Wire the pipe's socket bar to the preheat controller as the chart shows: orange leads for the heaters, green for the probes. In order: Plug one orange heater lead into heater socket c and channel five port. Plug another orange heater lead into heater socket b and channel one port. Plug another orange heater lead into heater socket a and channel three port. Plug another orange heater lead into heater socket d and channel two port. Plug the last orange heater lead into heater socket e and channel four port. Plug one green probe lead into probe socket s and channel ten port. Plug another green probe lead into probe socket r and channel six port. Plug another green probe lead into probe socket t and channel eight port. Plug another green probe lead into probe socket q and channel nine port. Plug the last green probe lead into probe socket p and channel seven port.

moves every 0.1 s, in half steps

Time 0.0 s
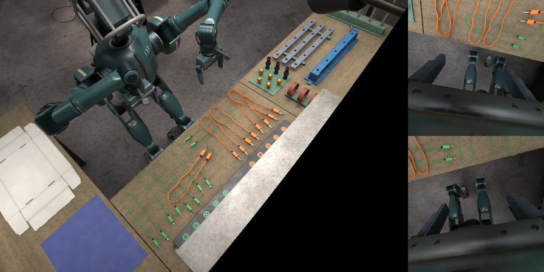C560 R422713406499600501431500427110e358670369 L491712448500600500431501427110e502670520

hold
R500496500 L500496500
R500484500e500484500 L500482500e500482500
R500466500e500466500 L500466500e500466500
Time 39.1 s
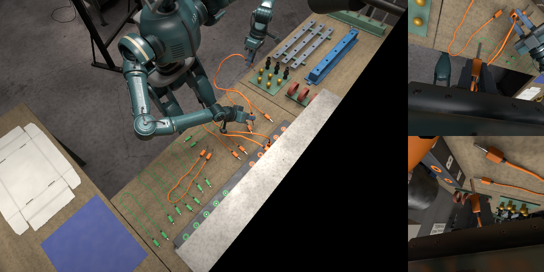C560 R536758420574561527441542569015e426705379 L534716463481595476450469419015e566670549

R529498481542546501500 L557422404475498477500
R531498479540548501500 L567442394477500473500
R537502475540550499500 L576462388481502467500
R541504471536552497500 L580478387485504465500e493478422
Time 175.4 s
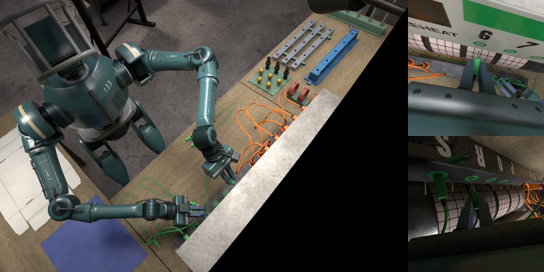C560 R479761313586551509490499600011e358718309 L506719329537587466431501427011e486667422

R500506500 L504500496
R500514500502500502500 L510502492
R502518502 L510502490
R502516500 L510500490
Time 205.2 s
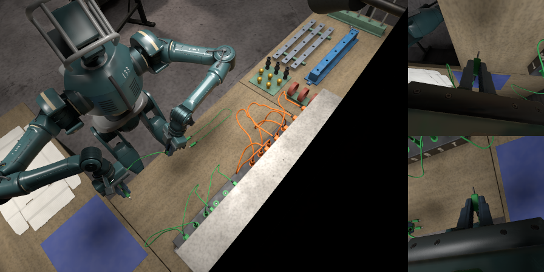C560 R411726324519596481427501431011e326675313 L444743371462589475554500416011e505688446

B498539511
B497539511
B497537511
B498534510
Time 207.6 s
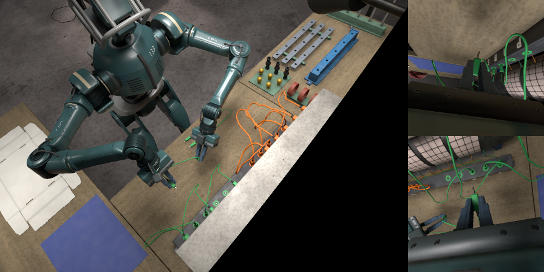C560 R455715324534592479432509428011e361675333 L474754363470573438586492449011e521701466

R563474406492502486500e542488497 L526534375473466519500
R565482404490502488500 L530534375473470519500
R563498408488500492500 L536530379475474517500e450544442
R559512418488500496500 L544526387479478515500e446534440
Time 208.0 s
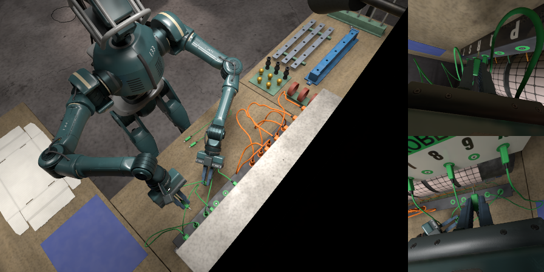C560 R467713307540588475431510428011e371674333 L479760341475559423594495466011e512712454

R546526435486500502500 L547516405486486512500
R533532455486502506500 L546510427492492508500
R521532475488502506500 L538504451
R512522486492500504500 L525502471498498500500
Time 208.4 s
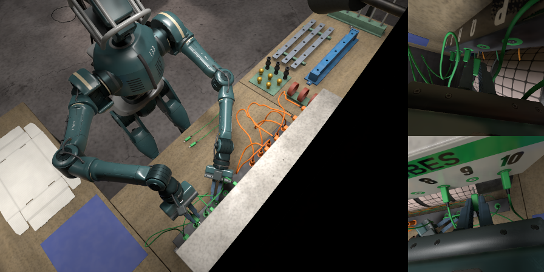C560 R475719297537586466431502428011e381676333 L489762325477552418596499472011e502718444

R504514494 L512500486
hold
hold
R500498502
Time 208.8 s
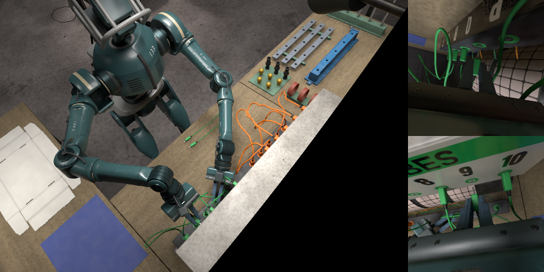C560 R475721296537586466431500427011e382677333 L490762323478552418596498473011e500718442

hold
hold
hold
hold
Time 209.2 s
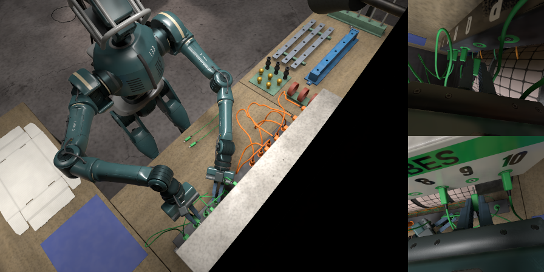C560 R475720296537586466431500427011e381676333 L490762323478552418596498473011e500718442

hold
hold
R504500496 L500504500498500502500
R508500492 L500510500496500502500
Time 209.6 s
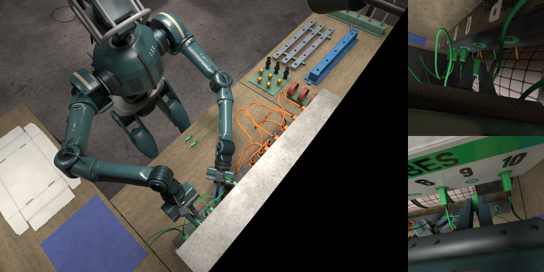C560 R475720296537586466431501428011e382676333 L490762323477551417596499473011e500718442

R510500490500500502500 L498514500496500502500
R510500488 L498516500
R513500484500502500500 L500520500
R519500483 L500526500
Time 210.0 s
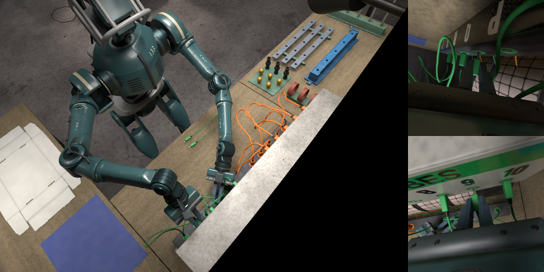C560 R477721294536587466431500428011e385677334 L489766323477550416596499473011e498722442

R527498477498500498500 L500532500504500498500
R533498467494500496500 L500544500
R531500471494500494500 L500552500508500498500
L500558500510502500500
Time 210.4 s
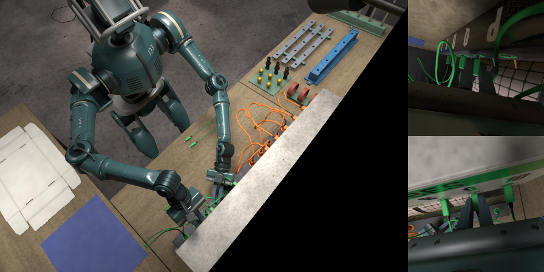C560 R479720292534588467430499428011e391677335 L489767323478549415596497473011e495723441

R527500473 L500558502512502500500
hold
hold
R525500477 L500550500
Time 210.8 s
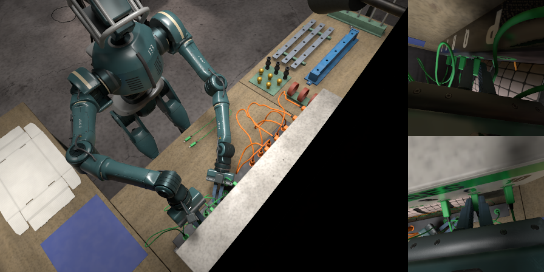C560 R479720292534588466430500428011e391677335 L489768323477549416596498473011e495724441

R517500485 L500536500510500500500
R508500492496500494500 L500520500508500500500
R504500496 L500510500504502500500
R502500500 L502504500
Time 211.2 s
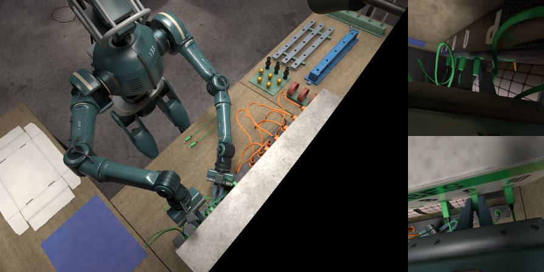C560 R479721292536587465430500428011e389677334 L489768323477550416596498472011e496723442

R500500500 L502500500502500500500
R498500502 L502496500
R498500502500498500500
hold
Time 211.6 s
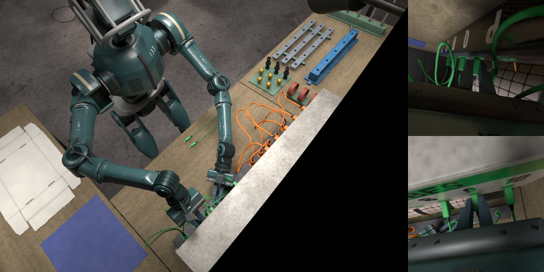C560 R479721292537586465431500428011e387677334 L489768323477551417596499472011e497723442

hold
R506498494500500500500 L502514500502500500500
R512498490 L500528500
R508498494 L500520500
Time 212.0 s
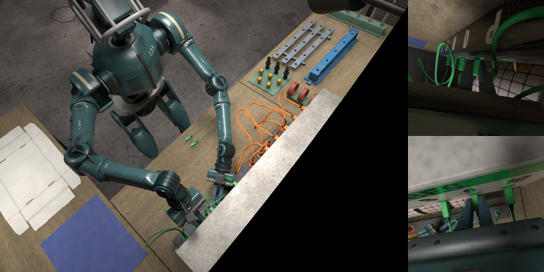C560 R479721292535587466431500428011e389677335 L489768323477550416596499473011e495723441

R502500498498500498512 L500508500502500500512
R500500500 L500506500502500500500
hold
hold
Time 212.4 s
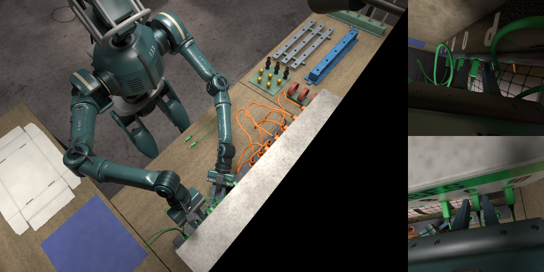C560 R480720292536587465431500428023e388677334 L490769323477550417596499473023e496723442

R498498502 L498498504
R492490508 L501488516500502498500
R479476519502500500500 L507476534500506492500
R463462541506500500500 L508468566505520478500
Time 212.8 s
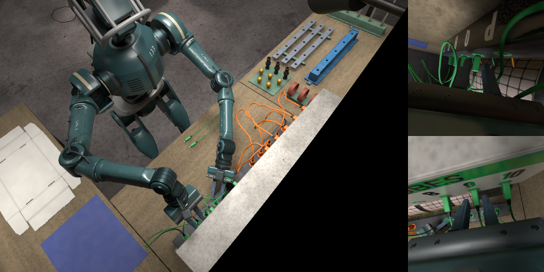C560 R477717294536587466431501428023e386676334 L490766328476552418595495470023e501721445

R446458560510500502500 L505464596509534466500
R429464578514500502500 L502468620511548454500
R419472589518502503500 L502474634512560446500
R415482597524502505500e420490503 L501480640512568444500
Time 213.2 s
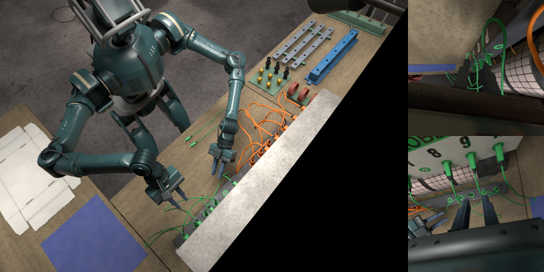C560 R462710310535590475430507429023e371673333 L491760353470567432573471438023e516711461

R415488599528502507500 L503484644512574446500
R415494601530502509500 L507492644512576450500
R415500603532504509500 L511498644511576454500
R417510603534504511500 L513504643511574458500e522464573
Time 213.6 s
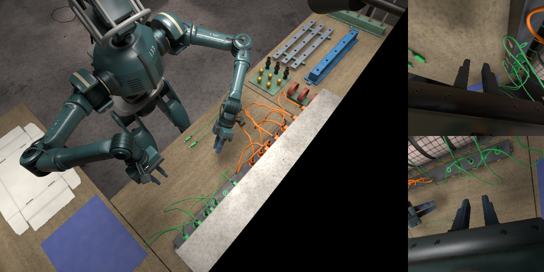C560 R444709331529595493428517433023e356673334 L492758382466583456520460410023e524702478

R423520604534504511500 L517510643511570460500e516466571
R435542602528504513500 L521516643513568464500e512468574
R451566594518502511500 L525520641515564466500
R473590577502498508500 L532524637515558468500
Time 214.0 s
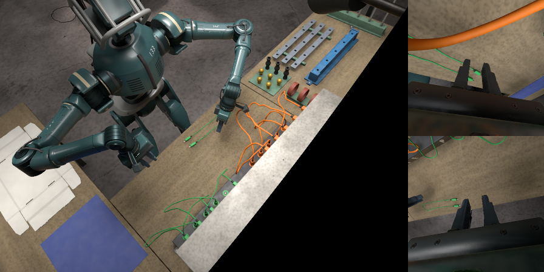C560 R432719351522597507425522437023e346677336 L496761411474594478469470410023e527696493

R490606560490494506500 L536530637515552470500
R506612546478492503500e530516489 L538534633515546470500
R517608535474490501500e548512486 L540536627517540471500
R519596525472490501500e555518482 L538534611515530472500
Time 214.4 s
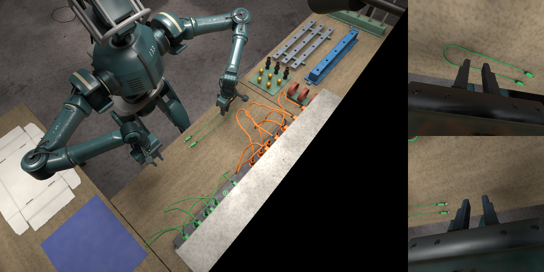C560 R433741360520598493429510431023e351681334 L504768438489599494439489422023e525694510

R517580517476492499500 L535532593513522478500
R516560511480494499500 L528526569509514482500
R512540506486496500500 L518518547506508488500
R506520502492498500500 L509508522504504494500
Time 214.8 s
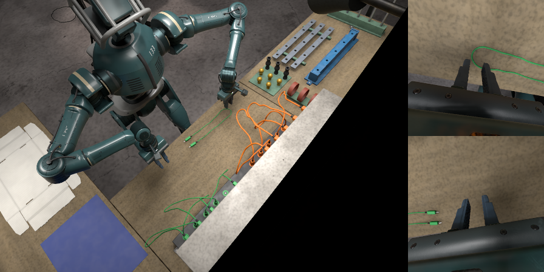C560 R436753362521596481431501427023e361686332 L509772451500600500431500427023e522693520

R502508500 L504504508502502498500
hold
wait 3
R498500498
L498500498
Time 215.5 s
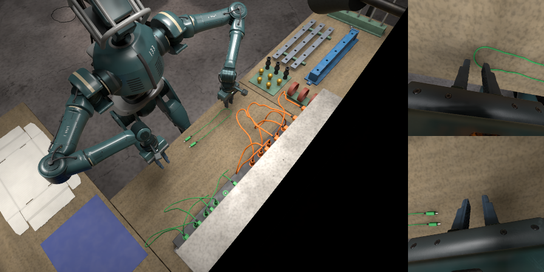C560 R436753362521596481432500427023e362686332 L509773452500600501431501428023e521693521

R498500498
hold
hold
hold
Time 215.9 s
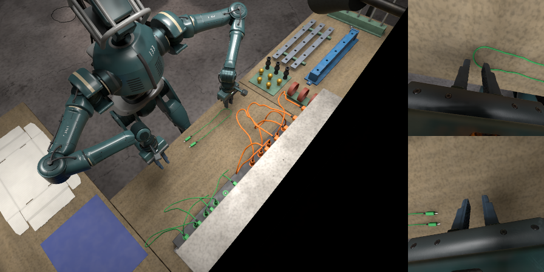C560 R436753362521596481432501427023e362686332 L508773451500600501431501428023e522693521

L502518504500488500491
L504536506500478500500
L504548506500476500500
L504548502500480500500
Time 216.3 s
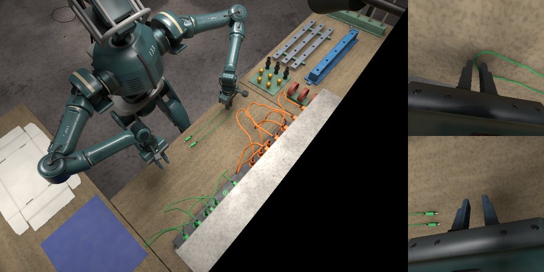C560 R436753362521596481432500427023e362686332 L509779452500600501440501420014e522695520

L502538502500488500500
L500524500500496500486
L500512500
hold
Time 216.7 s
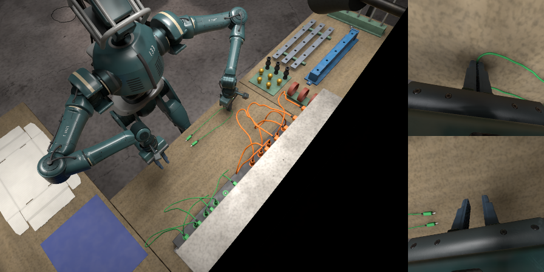C560 R435753362521596481432501427023e362686332 L509784452500600501444501417002e522697519

R502500500
L500502500
L498490496498498500500
L496476492
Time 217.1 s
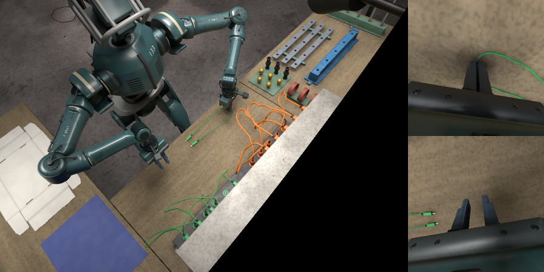C560 R436753362521596481432500427023e362686332 L509783452500600500445500417002e522697519

L493456484494496500500
L489442474492492500500
L481428463488488502500
L478414451484484503500
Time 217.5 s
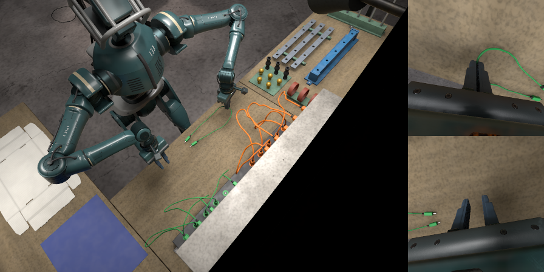C560 R436753362521596481432500427023e362686332 L506770446500600493451494413002e522695520

L472400441480478505500e506470488
L466388433478472507500
L464384427474464509500
L462382425472456513500
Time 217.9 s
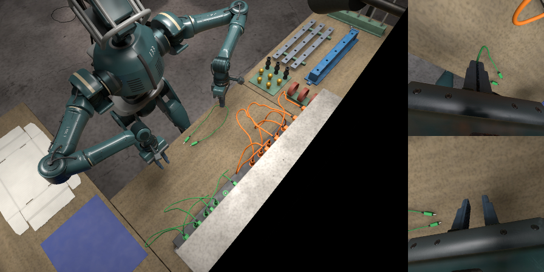C560 R436753362521596481432500427023e362686332 L500747431499597476472477407002e523689516

L464384425469448519500
L464382427469440525500
L466380429467432533500e505464476
L470382435469428539500
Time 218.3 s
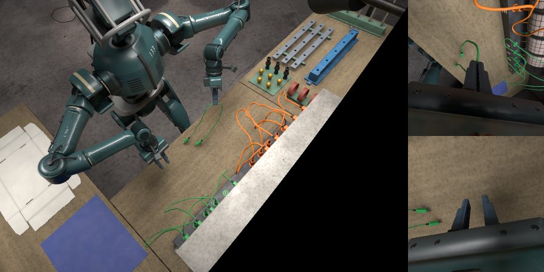C560 R436753362521596481432500427023e362686332 L493722416497589454520455413002e525682510

L474394445473434541500
L478406453477440541500
L483420461479446539500
L487436472483456533500
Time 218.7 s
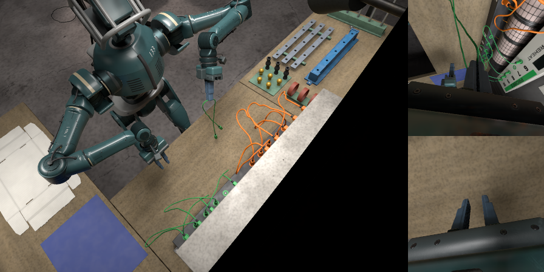C560 R436753362521596481432500427023e362686332 L489703407497579438565454439002e525677506

L491454480489468528500
L494468486491478520500
L496484492496488512500
L498494498
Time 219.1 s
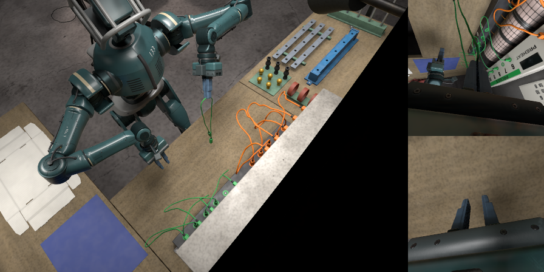C560 R436753362521596481432500427023e362686332 L487698404496575434578460451002e525675504

hold
hold
hold
hold
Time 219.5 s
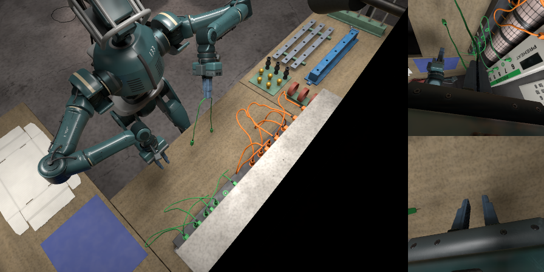C560 R436753362521596481432500427023e362686332 L487698404496575434577460451002e525675504

hold
L502502502
hold
hold
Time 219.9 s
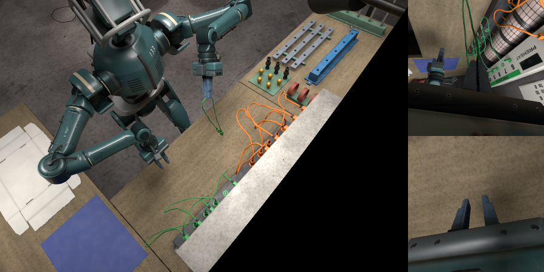C560 R436753362521596481432500427023e362686332 L488698405496575434577460451002e525675504

hold
hold
hold
hold
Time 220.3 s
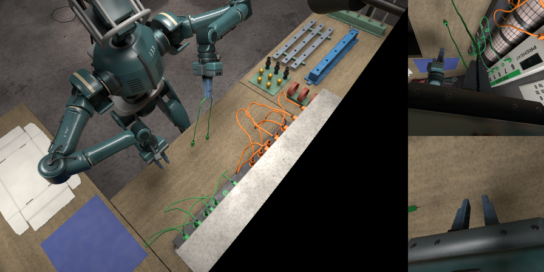C560 R436753362521596481432500427023e362686332 L488698405496575434577460451002e525675504

hold
hold
hold
hold
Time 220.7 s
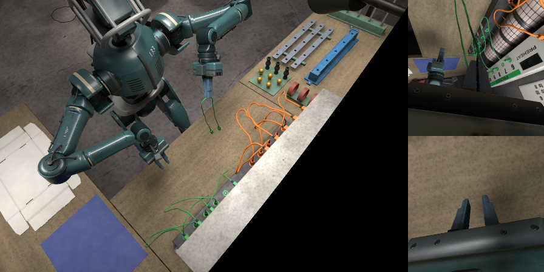C560 R436753362521596481432500427023e362686332 L488698405496575434577460451002e525675504

hold
hold
hold
hold
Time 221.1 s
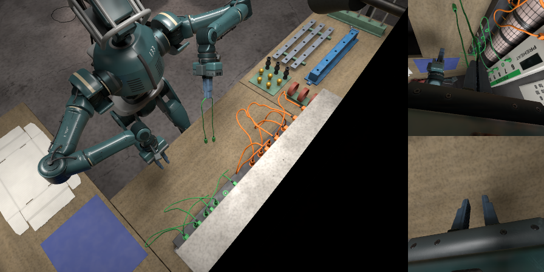C560 R436753362521596481432500427023e362686332 L488698405496575434577460451002e525675504

hold
hold
hold
hold
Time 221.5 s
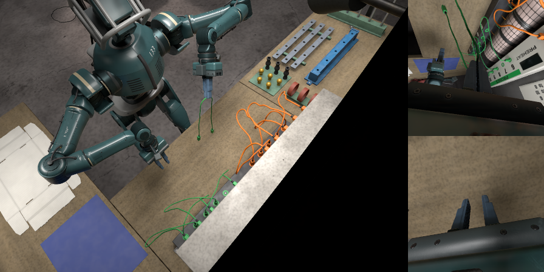C560 R436753362521596481432500427023e362686332 L488698405496575434577460451002e525675504

hold
hold
hold
hold
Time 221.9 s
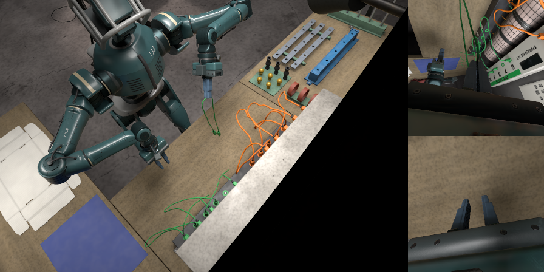C560 R436753362521596481432500427023e362686332 L488698405496575434577460451002e525675504

hold
hold
hold
hold
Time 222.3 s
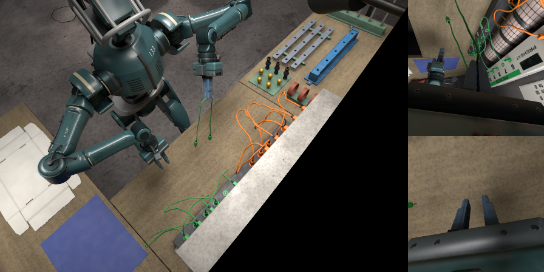C560 R436753362521596481432500427023e362686332 L488698405496575434577460451002e525675504

hold
hold
hold
hold
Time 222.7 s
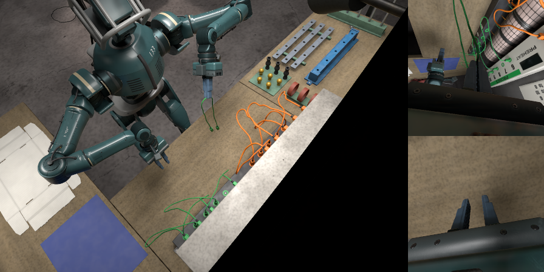C560 R436753362521596481432500427023e362686332 L488698405496575434577460451002e525675504

hold
hold
hold
hold
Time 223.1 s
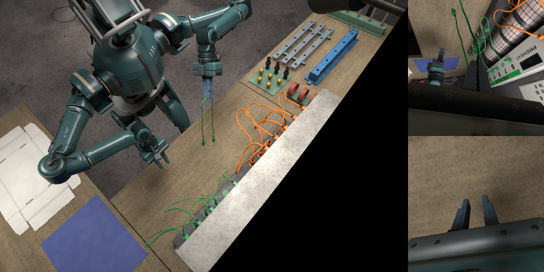C560 R436753362521596481432500427023e362686332 L488698405496575434577460451002e525675504

hold
hold
hold
hold
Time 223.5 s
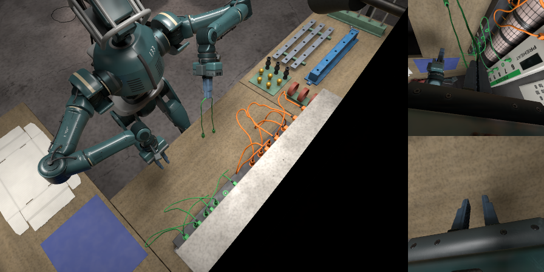C560 R436753362521596481432500427023e362686332 L488698405496575434577460451002e525675504

hold
hold
hold
hold
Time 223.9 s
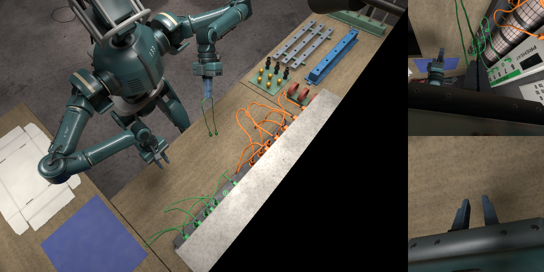C560 R436753362521596481432500427023e362686332 L488698405496575434577460451002e525675504

hold
hold
hold
hold
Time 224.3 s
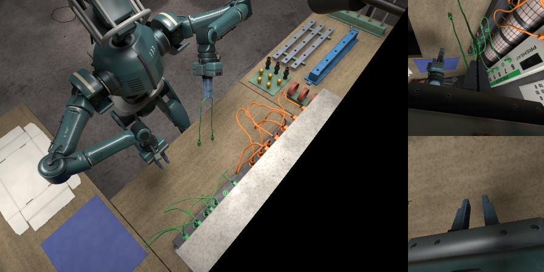C560 R436753362521596481432500427023e362686332 L488698405496575434577460451002e525675504

hold
hold
hold
hold
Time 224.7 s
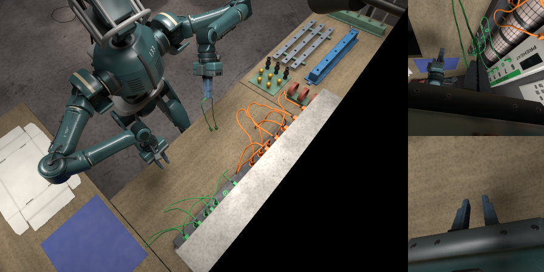C560 R436753362521596481432500427023e362686332 L488698405496575434577460451002e525675504

hold
hold
hold
hold
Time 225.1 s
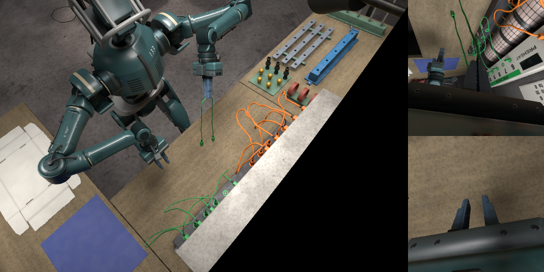C560 R436753362521596481432500427023e362686332 L488698405496575434577460451002e525675504

hold
hold
hold
hold
